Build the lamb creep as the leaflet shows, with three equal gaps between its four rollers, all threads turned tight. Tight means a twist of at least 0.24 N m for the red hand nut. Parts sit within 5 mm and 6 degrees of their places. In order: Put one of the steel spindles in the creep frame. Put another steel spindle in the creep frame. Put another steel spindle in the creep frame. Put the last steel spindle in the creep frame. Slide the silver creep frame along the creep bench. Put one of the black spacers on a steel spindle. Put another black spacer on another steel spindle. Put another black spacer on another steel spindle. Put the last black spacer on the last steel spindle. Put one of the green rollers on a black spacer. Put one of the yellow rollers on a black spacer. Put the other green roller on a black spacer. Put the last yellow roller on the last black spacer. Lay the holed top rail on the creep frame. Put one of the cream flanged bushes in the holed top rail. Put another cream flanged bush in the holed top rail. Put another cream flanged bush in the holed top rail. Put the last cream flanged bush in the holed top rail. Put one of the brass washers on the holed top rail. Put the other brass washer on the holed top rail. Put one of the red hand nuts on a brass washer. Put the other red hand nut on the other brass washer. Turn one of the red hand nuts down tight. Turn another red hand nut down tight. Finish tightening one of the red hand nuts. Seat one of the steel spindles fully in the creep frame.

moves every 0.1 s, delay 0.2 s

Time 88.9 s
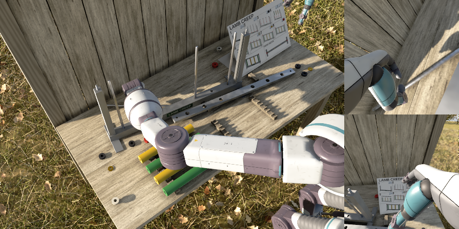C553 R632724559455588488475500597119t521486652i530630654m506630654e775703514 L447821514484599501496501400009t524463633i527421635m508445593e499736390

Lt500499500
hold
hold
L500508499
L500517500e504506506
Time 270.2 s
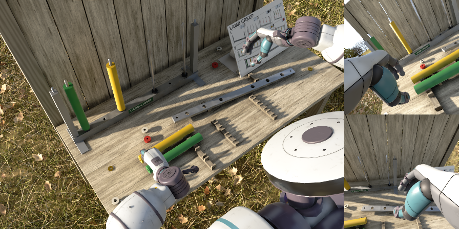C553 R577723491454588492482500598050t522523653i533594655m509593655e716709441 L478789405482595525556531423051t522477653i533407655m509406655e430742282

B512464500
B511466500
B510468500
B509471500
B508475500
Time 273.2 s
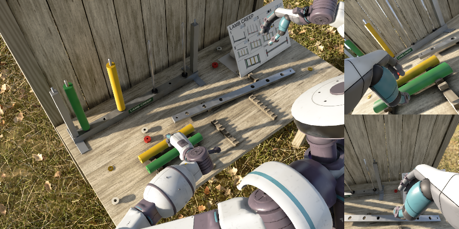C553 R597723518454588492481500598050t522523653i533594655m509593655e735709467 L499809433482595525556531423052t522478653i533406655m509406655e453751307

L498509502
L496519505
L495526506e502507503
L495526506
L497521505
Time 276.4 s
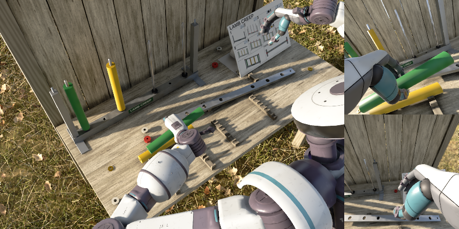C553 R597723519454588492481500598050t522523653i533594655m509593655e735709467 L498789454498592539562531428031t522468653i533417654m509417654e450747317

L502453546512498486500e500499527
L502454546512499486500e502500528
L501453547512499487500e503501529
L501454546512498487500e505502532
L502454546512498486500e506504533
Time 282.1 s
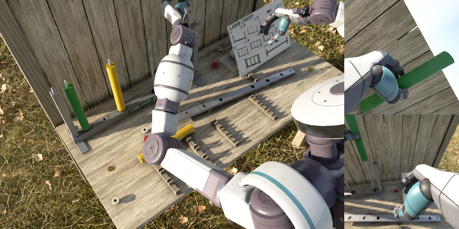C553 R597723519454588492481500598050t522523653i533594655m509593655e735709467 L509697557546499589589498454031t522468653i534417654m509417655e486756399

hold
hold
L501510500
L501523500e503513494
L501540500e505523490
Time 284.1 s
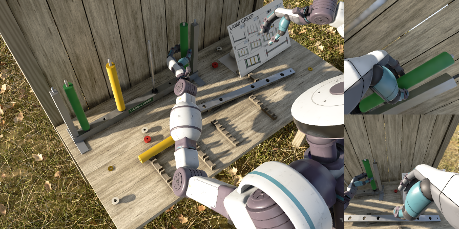C553 R597723519454588492481500598050t522523653i533594655m509593655e735709467 L510776557546498589589498454031t522468653i534417655m509417655e513796384

L500503500e503501500
Lt504473492e501500500
hold
hold
hold
hold
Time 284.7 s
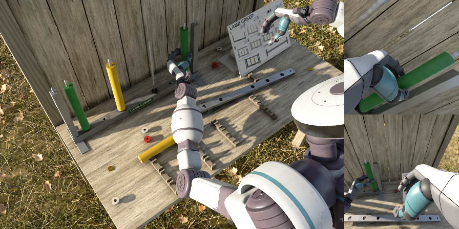C553 R597723519454588492481500598050t522523653i533594655m509593655e735709467 L510778557546499589589498454031t522468653i534417655m509417655e515797384

hold
L500498500
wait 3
L501500500t503480495i499510498m499510497
Lt501493498i500503499m500503499
L500500500t500501500i500499500m500499500
hold
Li500499500m500499500
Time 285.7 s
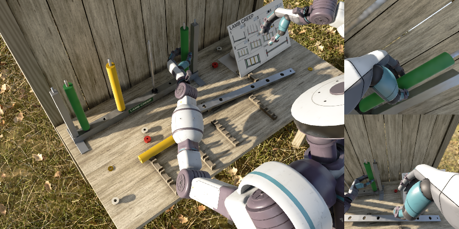C553 R597723519454588492481500598050t522523653i533594655m509593655e735709467 L510778557546499589589498454033t522470653i534416655m509416655e515797384

Lt501500500i500499500
Lt501502500i500497500m500497500
Lt500506500i500493500m500493500
Lt500509500i500492500m500491500
Lt499506500
hold
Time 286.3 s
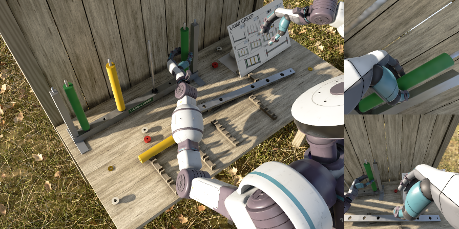C553 R597723518454588492481500598050t522523653i533594655m509593655e735709467 L510778557546498589589498454047t522476653i534409655m509408655e515796384

Lm500500499
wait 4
L499500498
L495500490
L490500481
L485500473
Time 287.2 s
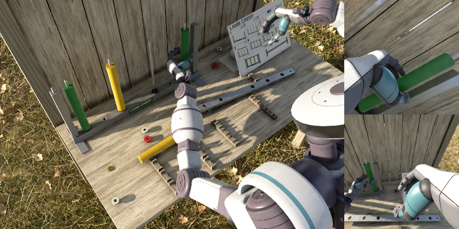C553 R597723519454588492481500598050t522523653i533594655m509593655e735709467 L510778557546498589589498454052t521479653i534406655m509406654e514797382

L483500468
L484501467499500501500e474503468
L487501468498501503500
L489504461493501509500e461493461
L490506451488502515500e448483453
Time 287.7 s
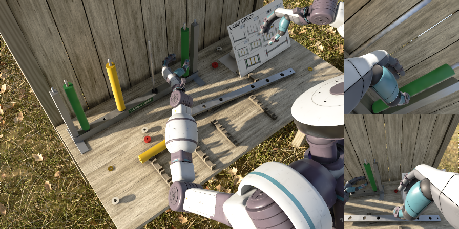C553 R597723518454588492481500598050t522523653i533594655m509593655e735709466 L502778540545501589589499455052t521479653i534406655m509406654e503799367

L492507446485503519500
L493508446484504520500
L494509447483504520500
L495509448482503520500e449455462
L495509448482503520500e455454465
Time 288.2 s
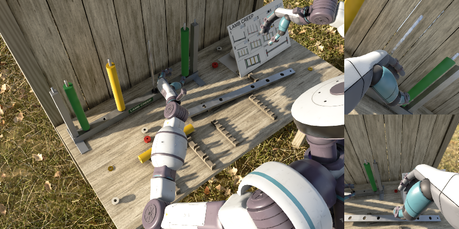C553 R597723518454588492481499598050t522523653i533594655m509593655e735709466 L498785513542537583586514451052t521479653i534406655m509406654e477787343

L495509448483504520500e462457468
L495509448483504520500e469460470
L495510448482504520500e475463473
L495509449482503520500e479466476
L496510449482503520500e483470478
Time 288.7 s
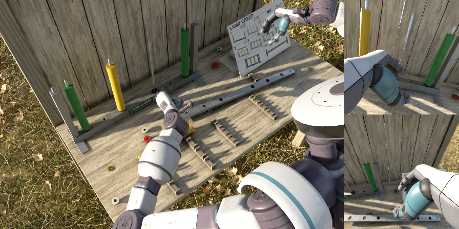C553 R597723518454588492481500598050t522523653i533594655m509593655e735709467 L496791488528569567578525442052t521479653i534406655m509406654e460767326

L497511449483503520500e486473480
L496511450483503520500
L496511450482503520500
L496512452483503520500
L496517462486502516500
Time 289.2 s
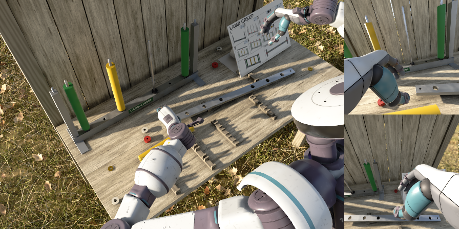C553 R597723518454588492481500598050t522523653i533594655m509593655e735709467 L493798460501590543565532431052t521479653i534406655m509406654e453755315

L495522476489502511500e499497496
L496521490493501506500e500500501
L496516499e502503503
L498509502e502503502
hold
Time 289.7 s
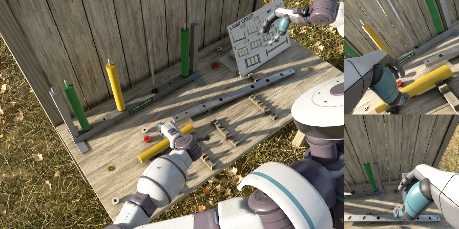C553 R597723518454588492481499598050t522523653i533594655m509593655e735709467 L490807445483595526556531423052t521479653i534406655m509406654e453754312

hold
hold
L499510503
L498519505
L497526506
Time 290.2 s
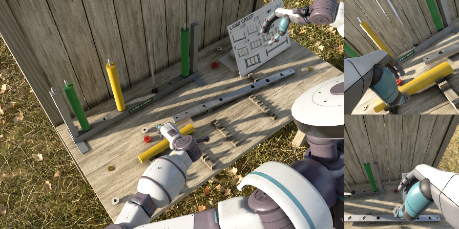C553 R597723518454588492481499598050t522523653i533594655m509593655e735709467 L489809446483595525556531423052t521479653i534406655m509406654e454755312

L496525507e504510504
L497521505e503507504
L498514504e502505503
L499507502e501503501
hold
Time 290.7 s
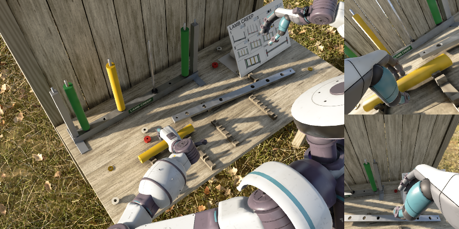C553 R597723519454588492481500598050t522523653i533594655m509593655e735709467 L488820449483595525556530423052t521479653i534406655m509406654e456759314

hold
hold
Lt500496500i500504500m500503500
Lt500495500i500506500m500504500
Lt500495500m500504500
Lt500495500i500506500m500504500
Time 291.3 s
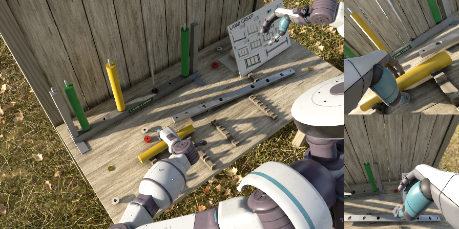C553 R597723518454588492481499598050t522523653i533594655m509593655e735709467 L488822449483595525556531423049t521477653i534408655m509407654e456760314

Lt500496500i499501500m500504501
Lt500496500m500504501
Lt500496500m500499500
Lt500496500
Lt500496500
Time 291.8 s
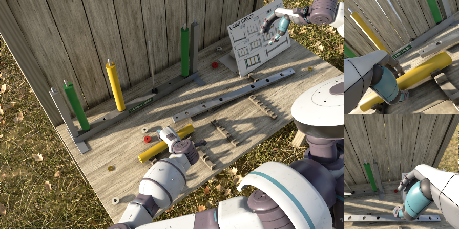C553 R597723519454588492481500598050t522523653i533594655m509593655e735709467 L488821449483595525556531423038t521470653i533411655m509412655e456760314

Lt500496500
Lt500496500
Lt500497499i500504499m500502499
Lt501487496i500509498m499507498
Lt502478493i499514497m499512497
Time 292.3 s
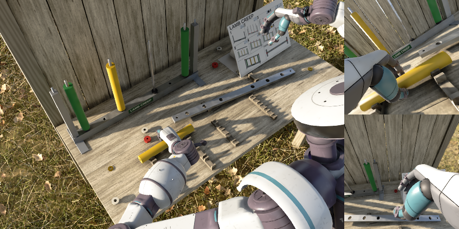C553 R597723518454588492481500598050t522523653i533594655m509593655e735709467 L488822449483595525556531423035t522466653i533411655m509411654e456760314

L500493500t502475492i499515497m499512496
L500480501
L499463504502500499500m500512496e493486500
L496449510505499496500e491480501
L493442517508498493500e491479502
